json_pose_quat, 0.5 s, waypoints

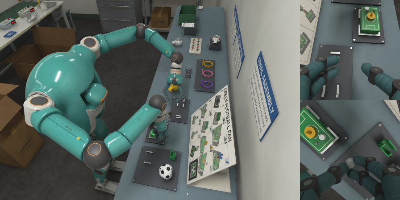R 491 -105 120, 0 -1 -100, 77 -63 0, 1, tips 0 -11 144, 12 13 147, -12 2 144. L 518 168 107, 1 -58 -82, -100 -1 0, 37, tips 0 28 145, 12 -26 147, -12 -27 147. Base. Camera 618 -634 936, -20 67 -72, 97 23 -6
{"right": {"position": [0.491, -0.105, 0.120], "rotation": [0.003, 0.904, 0.428, -0.003], "gripper": 0.001, "thumb": [0.000, -0.011, 0.144], "index": [0.012, 0.013, 0.147], "middle": [-0.012, 0.002, 0.144]}, "left": {"position": [0.518, 0.168, 0.107], "rotation": [0.214, 0.677, -0.671, 0.216], "gripper": 0.037, "thumb": [0.000, 0.028, 0.145], "index": [0.012, -0.026, 0.147], "middle": [-0.012, -0.027, 0.147]}, "base": [0.000, 0.000, 0.000]}

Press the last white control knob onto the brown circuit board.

{"right": {"position": [0.442, -0.034, 0.079], "rotation": [0.004, 0.989, 0.146, -0.003], "gripper": 0.000, "thumb": [0.000, -0.005, 0.142], "index": [0.012, 0.004, 0.143]}, "left": {"middle": [-0.012, -0.026, 0.147]}}
